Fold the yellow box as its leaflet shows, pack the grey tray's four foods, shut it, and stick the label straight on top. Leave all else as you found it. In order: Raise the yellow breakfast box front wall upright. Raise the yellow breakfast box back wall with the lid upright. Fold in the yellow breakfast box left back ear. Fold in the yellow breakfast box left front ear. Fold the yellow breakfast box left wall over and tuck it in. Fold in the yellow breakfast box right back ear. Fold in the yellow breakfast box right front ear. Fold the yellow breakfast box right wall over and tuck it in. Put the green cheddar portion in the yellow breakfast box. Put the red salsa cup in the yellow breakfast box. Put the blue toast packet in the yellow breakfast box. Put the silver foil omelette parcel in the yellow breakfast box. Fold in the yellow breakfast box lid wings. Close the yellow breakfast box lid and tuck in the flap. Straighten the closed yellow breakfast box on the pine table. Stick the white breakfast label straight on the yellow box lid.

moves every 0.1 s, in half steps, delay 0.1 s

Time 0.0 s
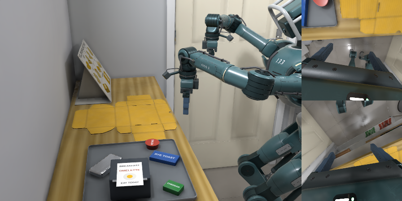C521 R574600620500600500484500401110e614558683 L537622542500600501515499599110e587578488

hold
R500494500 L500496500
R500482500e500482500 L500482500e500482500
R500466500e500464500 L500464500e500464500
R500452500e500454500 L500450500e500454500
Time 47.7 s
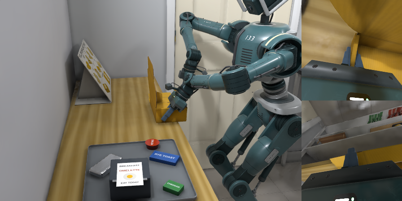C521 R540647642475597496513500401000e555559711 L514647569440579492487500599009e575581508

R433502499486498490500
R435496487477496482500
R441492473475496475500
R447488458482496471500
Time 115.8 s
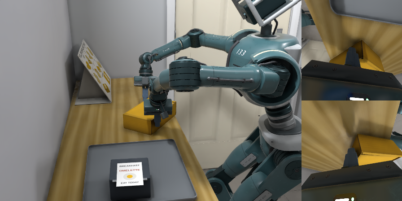C521 R496642603496591458600501493000e563572660 L503642543497593537400500492000e524561457

R545502493 L423500506506480501500
R529502494 L453500508503486501500
L482500504
hold
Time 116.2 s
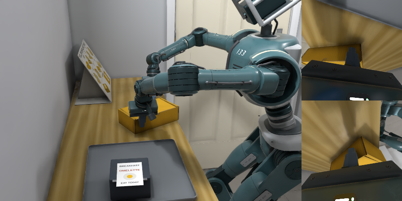C521 R503642602497591458600500494000e567571663 L490642543493592539402501481000e523563458

hold
hold
hold
L503500501
hold
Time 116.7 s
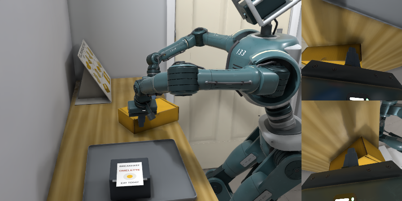C521 R503642602497591458600500494000e567572663 L490642543493592539402500481000e523563458

hold
hold
R499482503501502497500e499486498 L490448476e499500498
R500464504499502494500e500480500 L483402447502496499500e529454449
R503456505500502493500 L492396413509480492500
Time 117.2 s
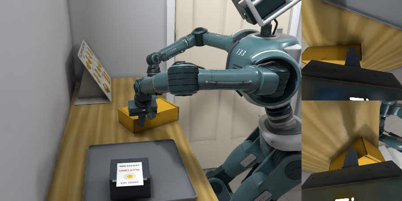C521 R503640602498591458600499493000e567569663 L489635540493592539402501481000e526559453

R503458505500502493500 L508420389516462480500
R500456504500502493500 L516440374521452473500
R500458504500502493500 L520450370521448470500
R499458510500502493500 L521454369521448470500
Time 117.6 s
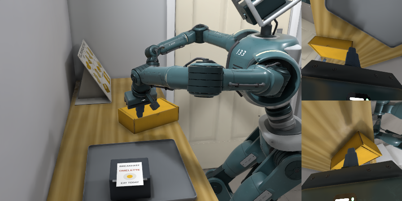C521 R503630603502590457599494492000e567566663 L491619517493588548412517456000e542558430

R499462513499500494500 L520456370521448470524
R496466517496496500500 L514464368522448472500e603524428
R496474519493492507500 L508474365520448471500
R493478523491490513500 L502486360521448470500
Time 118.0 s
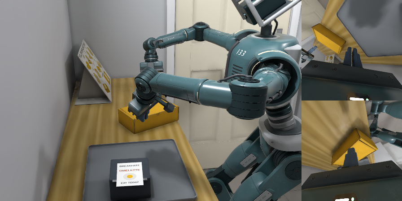C521 R503623606504589456599492493000e569565663 L494610490490581558440542432014e564564414

R492482524492488514500 L495498361521448470500
R492484529492488514500 L491508357521448470500
R492484529490488514500 L488512361521448473500
R492484529490488514500 L485514360521448473500
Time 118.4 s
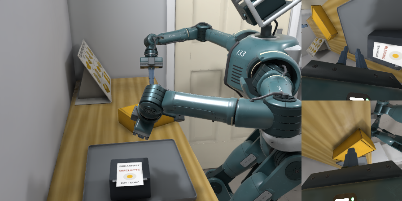C521 R501619612499587450600502502000e573566666 L494610460483573566478562425024e577571409

R491484527492488514500 L484516361518450472500
R492484529492488514500 L484516359520450471500
R493484526491488513500 L486514369519452474500
R496490517494492509500 L492510415511468484500
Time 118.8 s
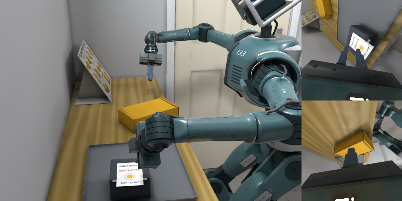C521 R499615617495583444599512510000e575568667 L491613431473568568518573435024e579573408

L494504468
hold
hold
hold
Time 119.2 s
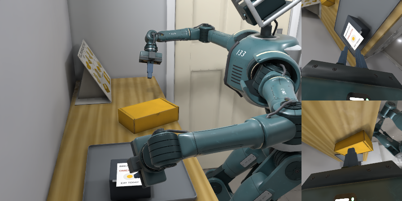C521 R499615619495582443598515512000e576568667 L490614424469567568528574439024e579573408

hold
hold
L498500501
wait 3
L499526503522500509500
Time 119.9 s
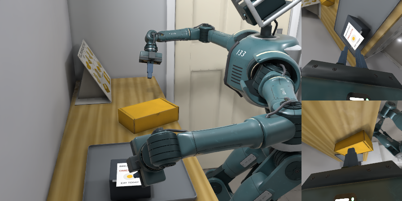C521 R499615619495582443598515512000e576568667 L490614424469567567528574439024e578573408

L499548503544502517500
L499562498553500521500e460508508
L496556505550500523500e441512518
L494552509547498522500
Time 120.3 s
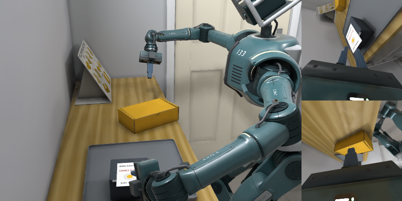C521 R499614619495582443598515512000e576567667 L490624425463536585515593467024e571575411

L489544516541498519500
L486532527530498514500
R500498500 L485514536517500508500
L485502536507500503476
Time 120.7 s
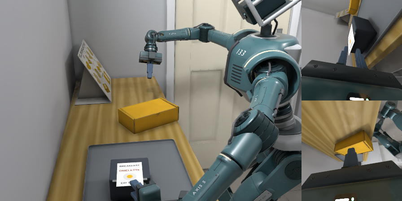C521 R499615619495582443598515512000e576567667 L487631429459512590505599489024e561582415

L488500526
hold
hold
L500500500
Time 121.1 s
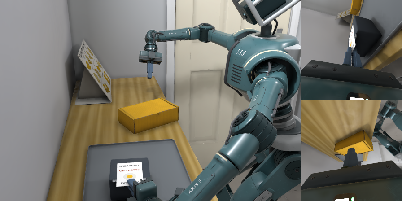C521 R499614619495582443598515512000e576567667 L486630433459511591504599490001e561582415

hold
hold
hold
hold
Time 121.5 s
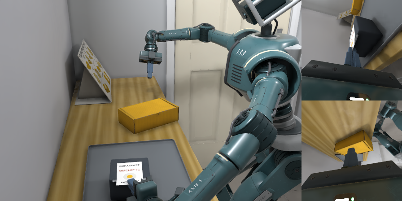C521 R499614619495582443598515512000e576567667 L486630433459511591504599490000e561582415

L501492497
L504468491
L505430490
L507400496
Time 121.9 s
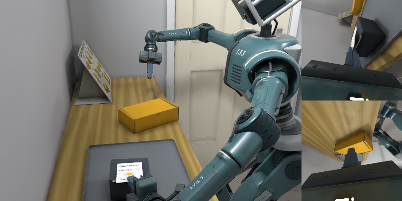C521 R499614619495582443598515512000e576567667 L486624432459512590505599489000e565578413

L505412535499496498500
L503450581500490500500
L501480615500488500500
L503494628500486500500
